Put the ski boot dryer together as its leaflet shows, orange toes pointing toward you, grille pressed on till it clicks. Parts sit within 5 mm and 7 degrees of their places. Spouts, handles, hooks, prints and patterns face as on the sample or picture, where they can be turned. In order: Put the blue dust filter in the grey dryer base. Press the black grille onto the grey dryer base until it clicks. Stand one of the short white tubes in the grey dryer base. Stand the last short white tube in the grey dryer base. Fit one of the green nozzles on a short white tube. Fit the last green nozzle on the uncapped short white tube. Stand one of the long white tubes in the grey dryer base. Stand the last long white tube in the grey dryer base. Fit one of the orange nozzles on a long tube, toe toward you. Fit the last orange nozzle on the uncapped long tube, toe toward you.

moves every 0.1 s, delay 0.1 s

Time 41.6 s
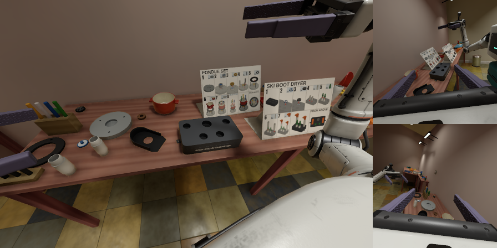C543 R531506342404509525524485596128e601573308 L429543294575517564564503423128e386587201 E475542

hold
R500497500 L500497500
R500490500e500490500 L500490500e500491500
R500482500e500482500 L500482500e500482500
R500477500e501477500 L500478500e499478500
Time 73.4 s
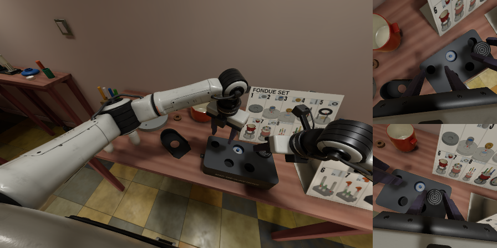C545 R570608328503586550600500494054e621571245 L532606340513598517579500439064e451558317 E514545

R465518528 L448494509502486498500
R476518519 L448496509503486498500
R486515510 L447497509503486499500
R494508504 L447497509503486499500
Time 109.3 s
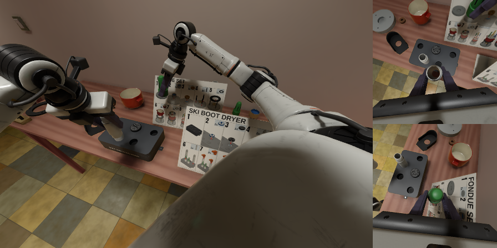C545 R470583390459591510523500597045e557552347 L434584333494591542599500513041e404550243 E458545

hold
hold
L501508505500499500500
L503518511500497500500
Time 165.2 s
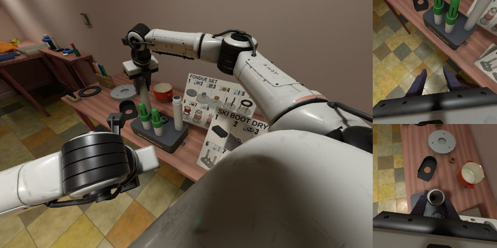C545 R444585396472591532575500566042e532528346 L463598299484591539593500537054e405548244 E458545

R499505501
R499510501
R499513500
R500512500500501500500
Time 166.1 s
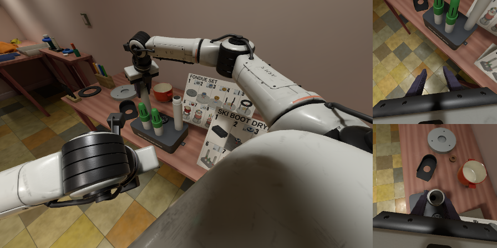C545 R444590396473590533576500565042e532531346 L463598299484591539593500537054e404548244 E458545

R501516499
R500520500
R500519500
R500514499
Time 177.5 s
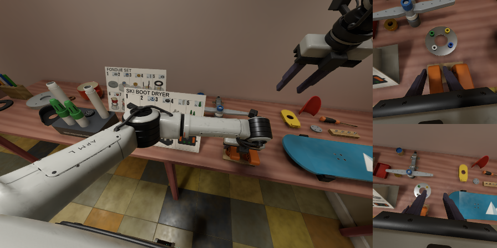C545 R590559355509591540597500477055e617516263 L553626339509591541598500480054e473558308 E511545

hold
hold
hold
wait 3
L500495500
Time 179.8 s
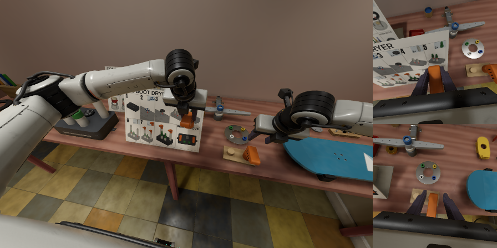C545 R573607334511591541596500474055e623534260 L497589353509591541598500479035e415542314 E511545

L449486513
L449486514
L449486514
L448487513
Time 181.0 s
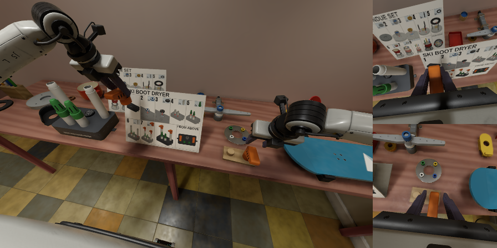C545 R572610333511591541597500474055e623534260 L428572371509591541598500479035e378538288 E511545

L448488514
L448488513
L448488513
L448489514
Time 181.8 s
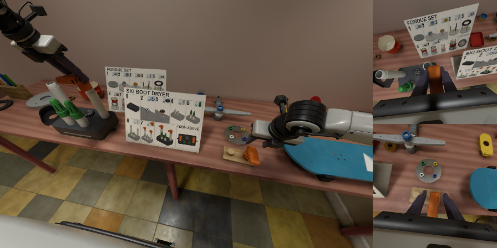C545 R572609333511591541596500474055e623534260 L386563382509591541598499479035e378535287 E511545

hold
hold
hold
R501509499
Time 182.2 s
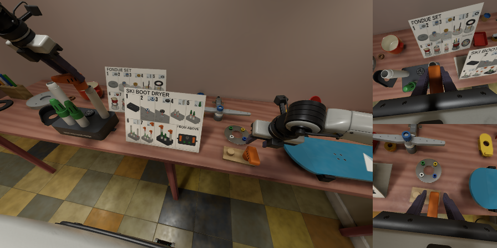C545 R572609333511591541596500474055e623534260 L384563382508591541598500480035e378535287 E511545

R501519499
R501529500 L500500500
R500533500
R500527500
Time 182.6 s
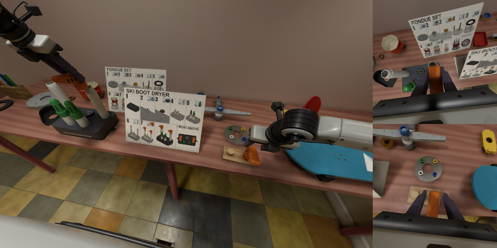C545 R573619333511591540596500474055e622540262 L384563382508591541598500480035e378535287 E511545

R500518500
R500509500
hold
R500499500
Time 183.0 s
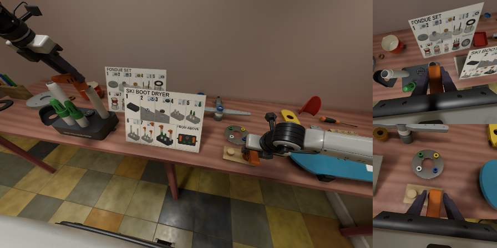C545 R573626333511591541597500474055e622542262 L384563382508591541598500480035e378535287 E511545

hold
hold
hold
R500500500501500500466
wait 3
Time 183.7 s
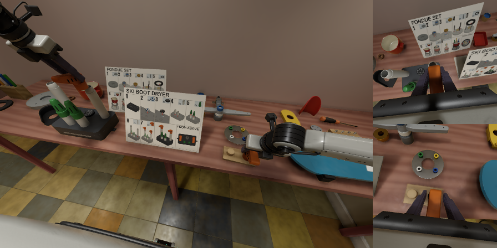C545 R573626333511590541596500474055e622542262 L384563382508591541598500480035e378535287 E511545

hold
hold
hold
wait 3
L499500510500498500500e506495507
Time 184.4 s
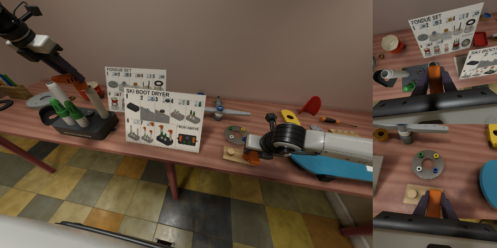C545 R573626333511590541596500474035e622543262 L384563382508591541598500480035e378535287 E511545

L498501520500497500500
L499502520500498500500
L499503515
L499504507
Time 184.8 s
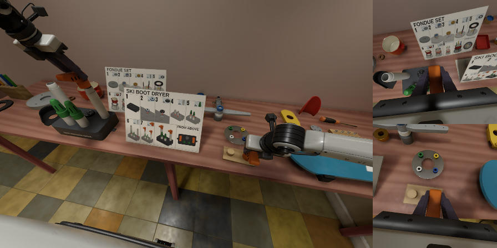C545 R572626333511590541597500474035e622543262 L383564389508591541598500482035e383532293 E511545

L499505502
L499508500
L500510500
L500507500
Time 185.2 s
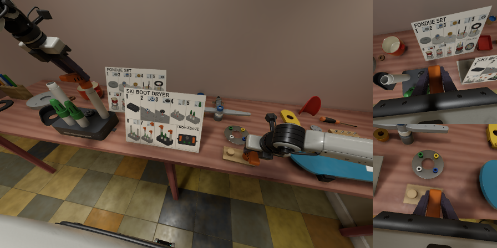C545 R573626333511590541596500474035e622543262 L383567391507591541598500482035e383534293 E511545

hold
L500502500
hold
L500502500
L500507500
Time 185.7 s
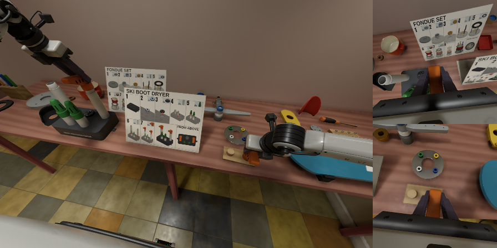C545 R573626333511590541597500474035e622543262 L383568391508591541598500482035e383534293 E511545

L499512500
L499515500
L499515500
L499510500
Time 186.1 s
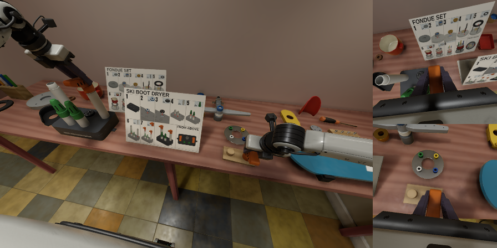C545 R572626333511590541597500474035e622543262 L383572391508591542598500482035e381536292 E511545

L499509501
hold
hold
L499505501
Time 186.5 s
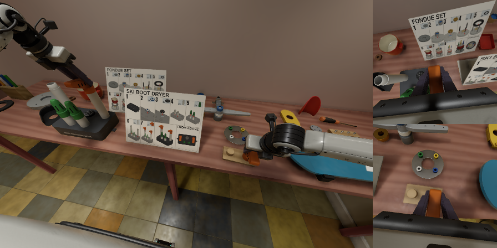C545 R572626333511590542596500474035e622543262 L383572391508590542598500482035e381536292 E511545

L499501501500500500520
L499500501
hold
hold
hold
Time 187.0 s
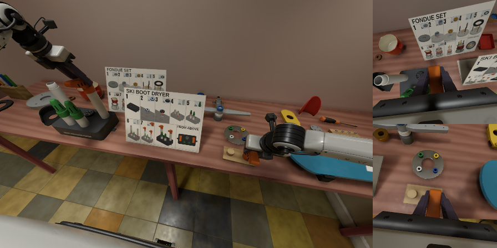C545 R572626333511590541597500474035e622543262 L383572391508591542598500482035e382536292 E511545

hold
hold
hold
R500499500 L500499500
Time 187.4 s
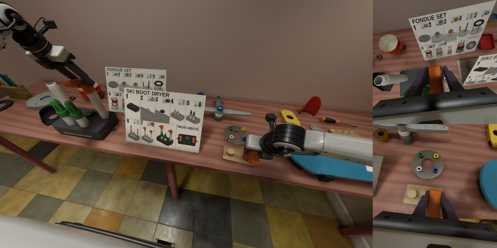C545 R573626333511590541596500474035e622543262 L383572391508591542598500482055e382536292 E511545

R500495500 L500493500
R500490500 L500485500
R500484500 L501475500
R502478500 L503470498
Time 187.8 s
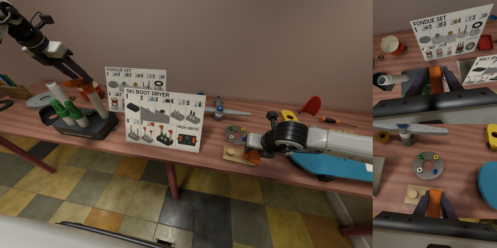C545 R573622333511590542597500474035e623541261 L383566391508590542598500482055e383533293 E511545

R512469499499505500500 L514475489
R522461497499510500500e507479488 L527483480
R529458496500513500500 L535491474e486503484
R533459496500515500500 L538496472
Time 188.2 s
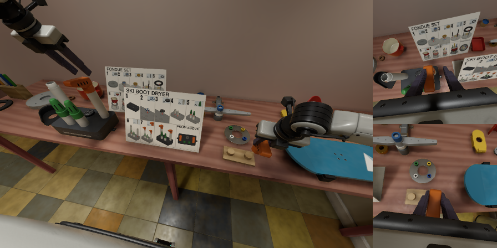C545 R581605332516590540592500462035e626532256 L393557383507590542598500483055e380532289 E511545

R535461496499517500500 L539499470499500500500
R535462496499518499500 L539502470
R533463496500518499500 L540502471
R532465496500518500500 L540503471
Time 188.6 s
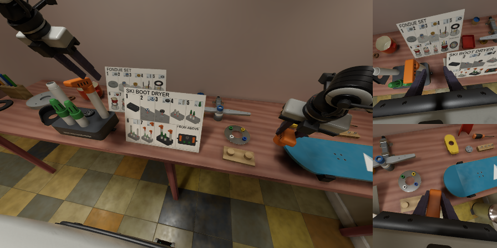C545 R596589330526591534579500439035e628527251 L410557371506590542599501483055e376534284 E511545

R532465496500518500500 L540503471
R532466496500518499500 L540503471
R532466496500518499500 L538503472
R532466495499518499500 L535503474
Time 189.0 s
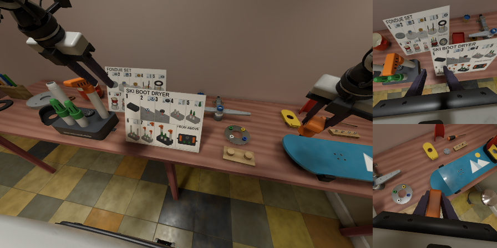C545 R610573329534591525560500420035e628523249 L428558358507590542599501483055e376534284 E511545

R532465495500517500500 L527503480
R533464495500517500500e496485500 L518502487
R534463495500517499500e494483502 L510501493
R534462495500517499500e492480503
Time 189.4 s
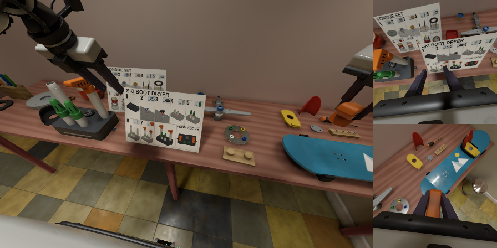C545 R625558326539591515537500407035e626517249 L436559352507591542599500483055e377534286 E511545

R534463495500516499500e491477502
R532465496500513499500e489474502
R526472496500509499500e490479501
R518480498500506499500e491484500
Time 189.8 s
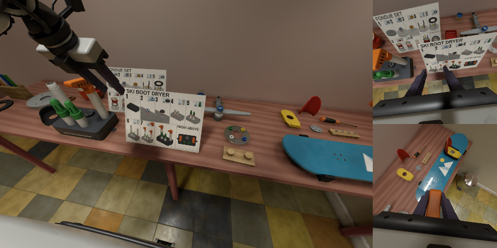C545 R638543324541591507517499402035e621507250 L436559352507591542598500483055e377534286 E511545

R509490499e495491500
Re499497499
hold
hold
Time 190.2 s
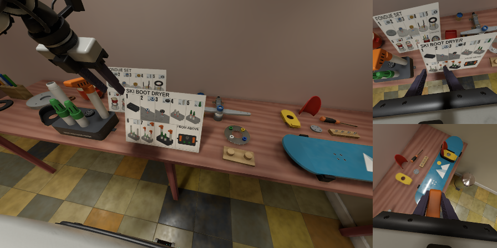C545 R641540324542591506515499401035e620505250 L436559352507591542598500483055e377534286 E511545

hold
R500500500 B500500505
B500500513
B500500523
R499500501 B500500532
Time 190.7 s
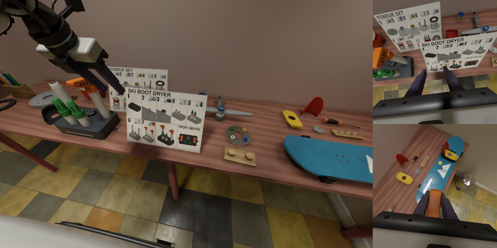C545 R641541324542591506515499401035e620505251 L436559352507591542598500483055e376534285 E511545

L499500500 B500500540
R499499501 B500500548
R499499501 L499500500 B500500555
B500500562
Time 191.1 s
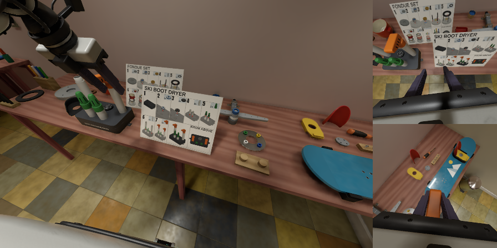C545 R641541324542591506515499401035e619505253 L436559352507591542598500483055e375534283 E511545

R499500500 B500500567
L499500499 B500500572
R499500500501500500500 B500500576
B500500578
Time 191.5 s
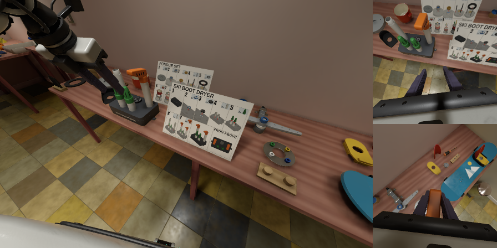C545 R640541325542591505515499401035e619505254 L436559352507591542598500483055e375534282 E511545

R500499500 B500500579
B500500580
B500500579
B500500577
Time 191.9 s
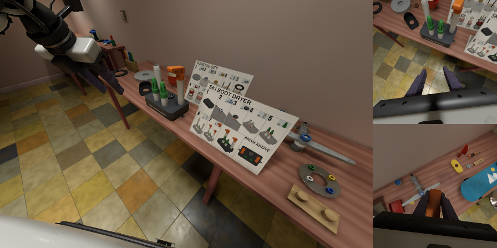C545 R640541325542591506515500401035e619505254 L436559351507591542598500483055e375534282 E511545

B500500574
B500500571
B500500566
B500500559
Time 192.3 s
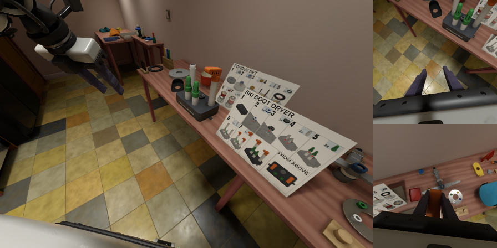C545 R640541325542591506515500401035e619505253 L436559351507591542598500483055e375534282 E511545

B500500552
R501500499 L501500500 B500500545
B500500538
B500500529
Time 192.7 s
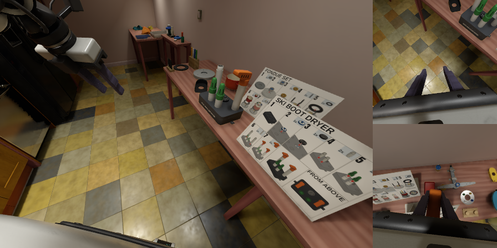C545 R640541324542591506515500401035e620505252 L436559352507591542598500483055e376534284 E511545

L501500501 B500500519
R501500499 B500500510
B503500506
R501500499 B512500512
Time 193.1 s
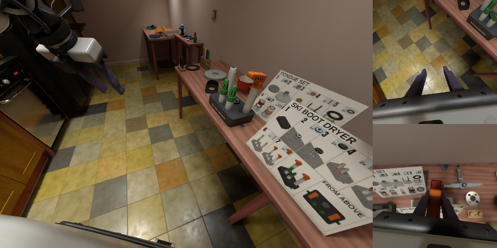C545 R641541324542591506515500401035e620505250 L436559352507591542598500483055e377534286 E511545

B524501525
R499501504 B536501540
R498501504 L499502502 B547502551
B555503559
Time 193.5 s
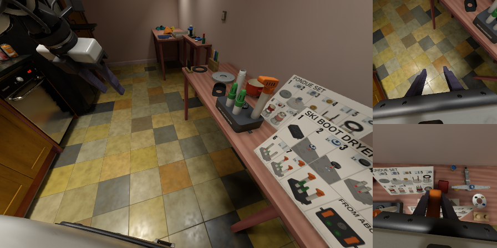C545 R641540324542591506515500401035e620505256 L436559352507591542598500483055e376534286 E511545

R499500502 L499501500 B560504564
B562504568
B562504568
B560503565
